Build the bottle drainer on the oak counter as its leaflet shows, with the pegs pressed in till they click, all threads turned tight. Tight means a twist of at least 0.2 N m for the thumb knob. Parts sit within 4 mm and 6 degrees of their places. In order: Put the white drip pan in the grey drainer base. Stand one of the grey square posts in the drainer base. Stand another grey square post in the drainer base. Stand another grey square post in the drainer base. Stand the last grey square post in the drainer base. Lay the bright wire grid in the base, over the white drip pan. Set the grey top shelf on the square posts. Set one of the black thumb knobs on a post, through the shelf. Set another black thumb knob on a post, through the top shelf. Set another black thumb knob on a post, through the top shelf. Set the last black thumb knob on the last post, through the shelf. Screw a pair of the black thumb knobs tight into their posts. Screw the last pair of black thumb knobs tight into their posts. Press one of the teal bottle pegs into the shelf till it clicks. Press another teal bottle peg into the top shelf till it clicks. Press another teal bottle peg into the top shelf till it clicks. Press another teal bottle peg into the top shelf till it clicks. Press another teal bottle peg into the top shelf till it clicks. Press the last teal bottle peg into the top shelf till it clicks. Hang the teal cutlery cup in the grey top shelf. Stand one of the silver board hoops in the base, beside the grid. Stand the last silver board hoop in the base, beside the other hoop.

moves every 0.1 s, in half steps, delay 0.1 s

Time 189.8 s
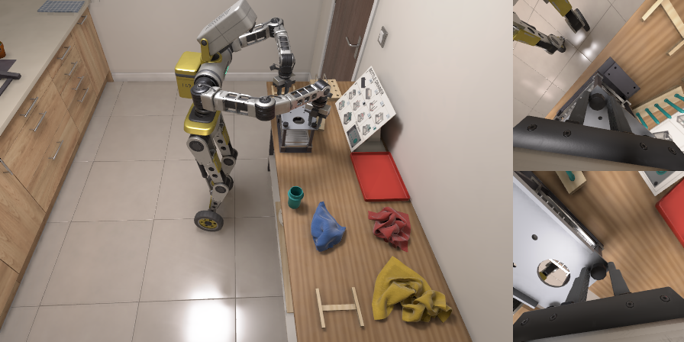C549 R581766553500600500591500459034e518713518 L545766610500600500579500561033e535705681

R500500500500392500500 L500500500500394500500
R500500500500392500500 L500500500500394500500
R500500500500394500500 L500500500500394500500
R500500500500394500500 L500500500500394500500e497486497
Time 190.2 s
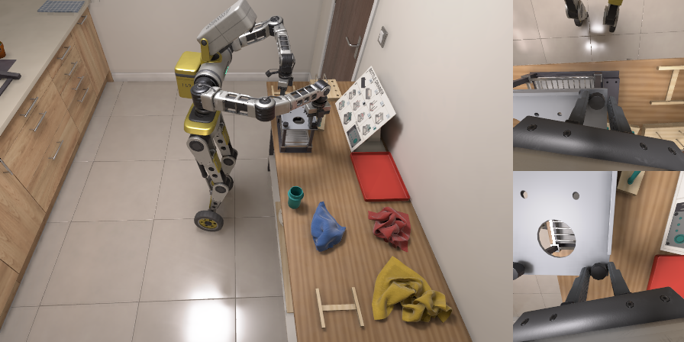C549 R581766553500600500593500536034e518714518 L545766610500600500513500599033e534702681

R500500500500394500500 L500500500500394500500
R500500500499400501500 L500500500500402500500
R500500500499438501500 L500500500500438500500
R501500501500478500500 L500500500500476500500
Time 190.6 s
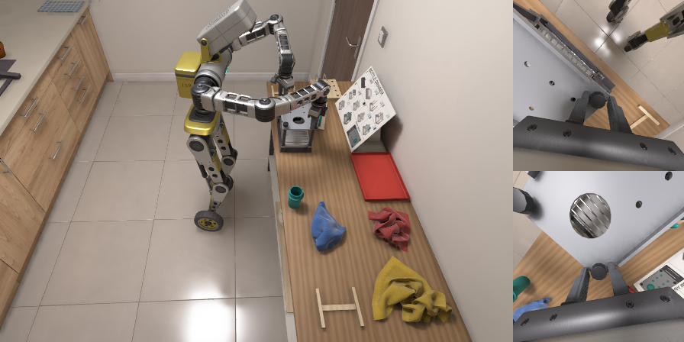C549 R581766553500600500542500591034e518714518 L545766610500600500440500580033e534700681

R500500500
R500500500500500500466 L500500500500500500467
hold
hold
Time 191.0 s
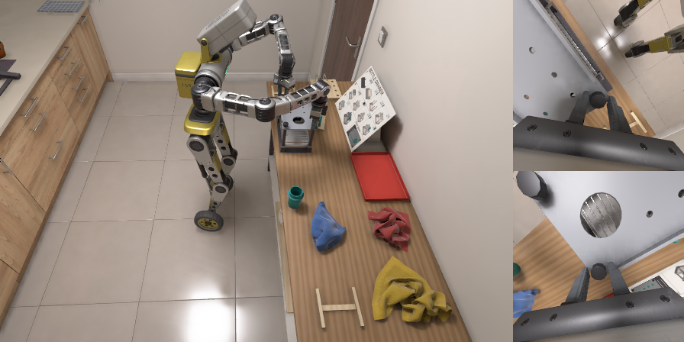C549 R581766553500600500532500595026e518714518 L545766610500600500432500573026e534700680

L500500500
hold
hold
R500500500500542500500 L500500500500544500500
R500500500500586500500 L500500500500586500500e501506501
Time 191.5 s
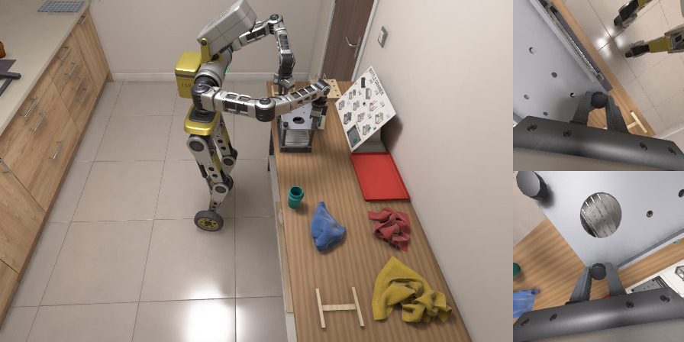C549 R581766553500600499543501590025e518714519 L545766610500600500442500581026e534701681

R500500500501602499500 L500500500500602500500
R500500500501604499500 L500500500500602500500
R500500500500604500500e499492499 L500500500500604500500e501508499
R500500500500604500500 L499500501500604500500
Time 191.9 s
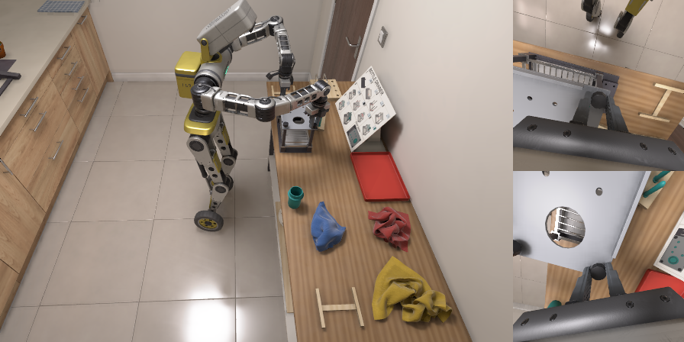C549 R581766553500600500590500544025e518714518 L545766610500600499504501600026e534702681

R500500500499604499500 L499500501501602499500
R500500500499604499500 L500500500501602499500
R500500500499604499500 L501500501501604499500e501506499
R500500500500604497500 L501500501500604500500
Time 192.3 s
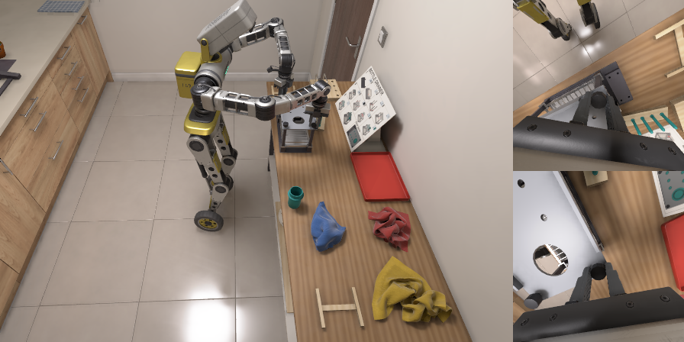C549 R581766553499600500595500469025e518713519 L545766610500600499572500569026e535705681

R500500500500602497500 L501500501501604499500
R501500499499602499500 L501500501501604499500
R501500499499604499500 L501500501501602499500e501504499
R501500499499604499500 L501500501501602499500
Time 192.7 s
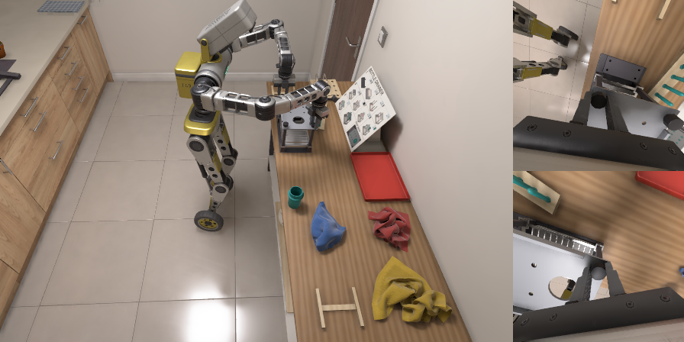C549 R581766554500600500539500408025e518712518 L545766610500600500600500491026e535707681

R501500499499604499500 L501500501500604500500
R501500499497604500500 L501500501500604500500e501506499
R500500500497604500500 L501500501500604500500
R500500500497604500500 L503500503500604500500
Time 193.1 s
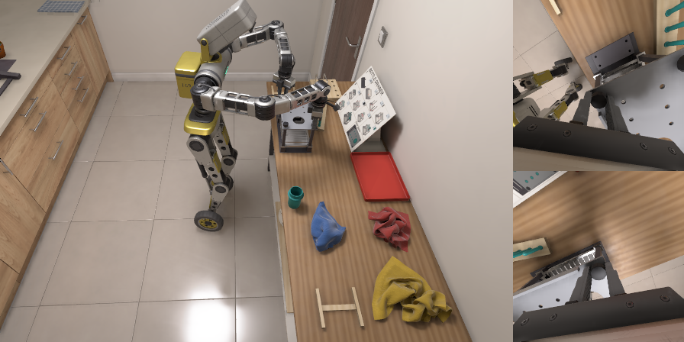C549 R581766553500600501473501404025e518712518 L545766610500600500572500431026e535708681

R500500500499604501500 L503502503500604500500e500506503
R499500501500604500500e499488501 L504502501499604499500
R499500501500604500500 L504502501499604499500
R499500501500604500500 L503500500500604500500
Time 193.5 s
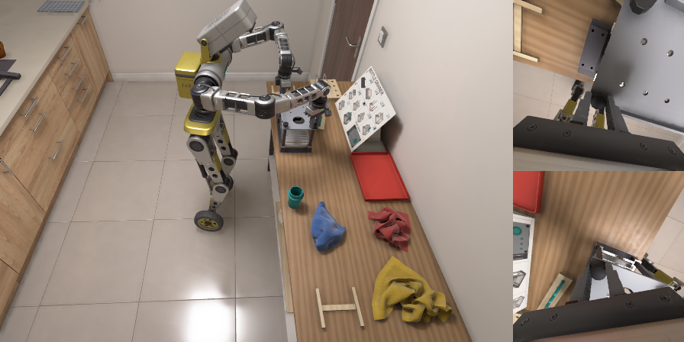C549 R581766553501600500414500449025e518711519 L545766610500600500505500400026e535710682

R500500500500606500500 L500500500500606500500e501502499
R500500500500600500500 L499500501500598500500
R500500500500564500500 L499500501500562500500
L500500503500524500500
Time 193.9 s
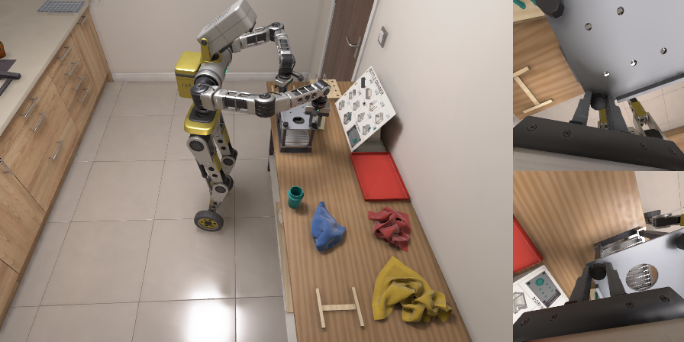C549 R581766553500600500402500521026e518709519 L545766610500600500437500422026e536711681

hold
hold
R500500500500528500500 L500500503500528500500
R500500500500554500500 L500500503500554500500
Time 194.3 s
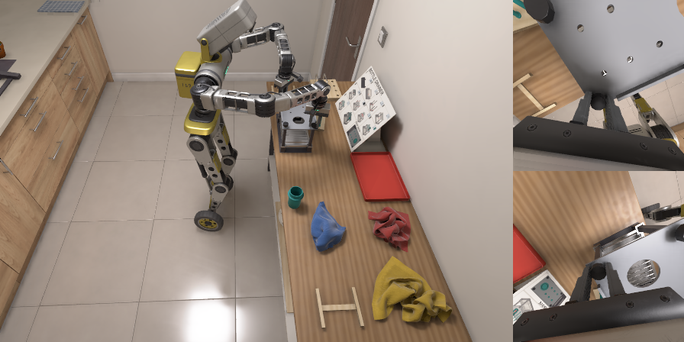C549 R581766553500600500404500529026e518709519 L545766610500600500430500428026e536712682

R500500500500564500500 L500500503500566500500
R500500500500560500510 L501502501500562500510
R500500500500540500507 L501502501500538500507e500496497
L501502501500514500500
